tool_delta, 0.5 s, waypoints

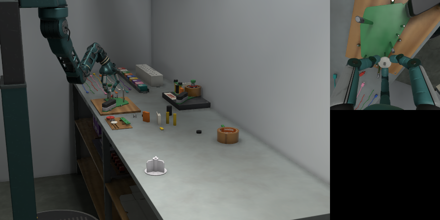R -322 645 2718, 0 100 1, -97 1 -23, 26, tips 0 -21 152, 19 11 152, -18 10 152. Base. Camera 1526, 0 27 96, 100 0 0

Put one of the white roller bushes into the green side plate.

R500500543500499500485t500507497i491494495m510494495
